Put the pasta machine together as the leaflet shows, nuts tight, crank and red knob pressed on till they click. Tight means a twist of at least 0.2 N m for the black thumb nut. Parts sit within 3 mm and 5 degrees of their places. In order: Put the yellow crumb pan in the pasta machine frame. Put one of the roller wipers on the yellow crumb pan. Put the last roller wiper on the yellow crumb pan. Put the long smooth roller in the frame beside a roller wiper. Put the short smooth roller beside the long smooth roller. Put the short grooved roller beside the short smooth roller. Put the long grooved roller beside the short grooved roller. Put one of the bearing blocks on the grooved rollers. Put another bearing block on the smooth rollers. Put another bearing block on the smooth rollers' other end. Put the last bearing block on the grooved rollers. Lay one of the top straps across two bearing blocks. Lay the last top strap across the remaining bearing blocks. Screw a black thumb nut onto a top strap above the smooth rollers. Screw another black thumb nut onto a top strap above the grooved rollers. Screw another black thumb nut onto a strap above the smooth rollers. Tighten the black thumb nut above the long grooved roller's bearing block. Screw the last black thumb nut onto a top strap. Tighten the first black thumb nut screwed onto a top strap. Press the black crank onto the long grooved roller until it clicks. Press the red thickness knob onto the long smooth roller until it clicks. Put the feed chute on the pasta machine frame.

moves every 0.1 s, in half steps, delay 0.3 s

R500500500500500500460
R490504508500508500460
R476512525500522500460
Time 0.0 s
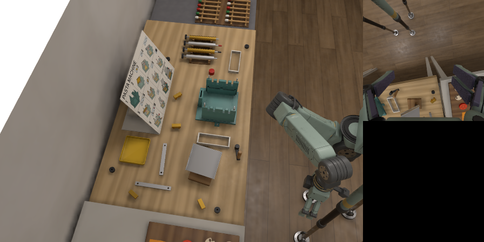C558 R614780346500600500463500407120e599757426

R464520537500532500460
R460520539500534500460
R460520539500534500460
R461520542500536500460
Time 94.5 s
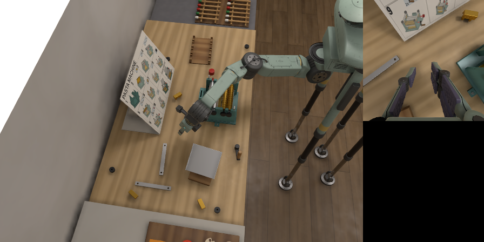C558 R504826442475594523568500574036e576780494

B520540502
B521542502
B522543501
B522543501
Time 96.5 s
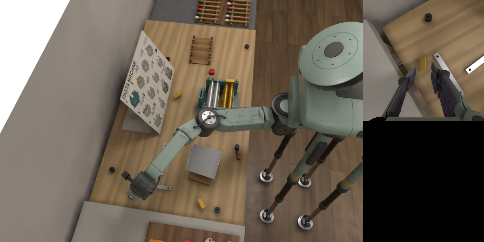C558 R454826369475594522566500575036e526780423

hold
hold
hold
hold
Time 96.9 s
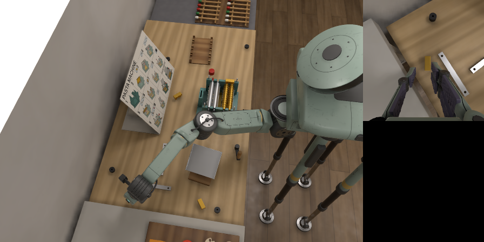C558 R453826367475594522566500575036e525780422

R502500501
R507498509
R510496515
R506506513
R499518509
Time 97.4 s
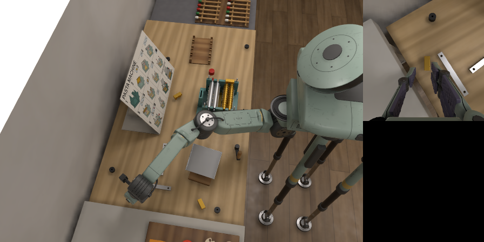C558 R453826367475594522566500575036e525780424

R498518503
hold
hold
hold
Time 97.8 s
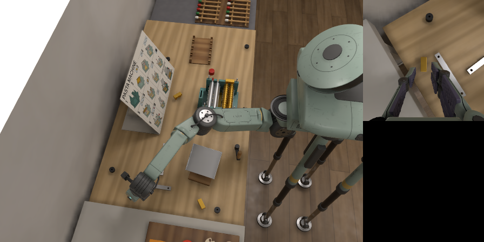C558 R454828370474594522566500575036e524781427

hold
R495516504500502500500
R490530508
R488538512
R489534510
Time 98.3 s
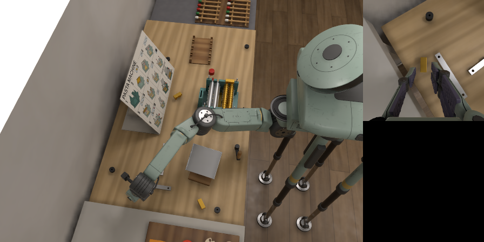C558 R454829370474594522566500575036e524781427

R491526507
R495518504
hold
R500502500
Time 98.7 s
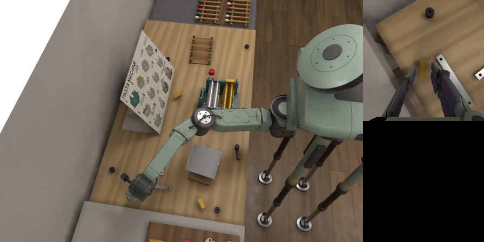C558 R451836372475594523567500574036e523785429

hold
R500500500500500500464
R500500500
hold
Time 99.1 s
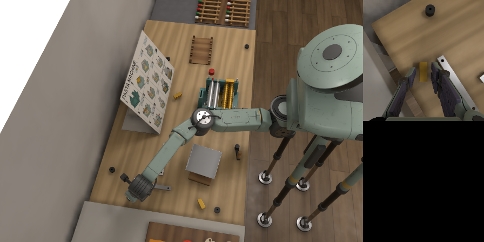C558 R451838372475594523567500574036e523785429

hold
hold
hold
hold
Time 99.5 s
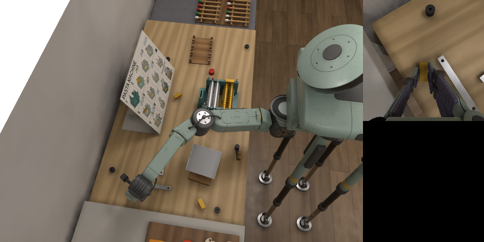C558 R451838372475594523567500574018e523785429

hold
hold
hold
R504476505
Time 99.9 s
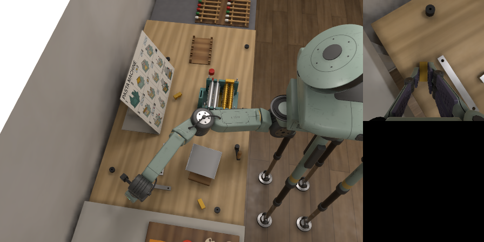C558 R451838372475594523567500574018e523785429

R510452515500498500500
R526450542500494500500
R546464567500492500500
R556474585499492497500
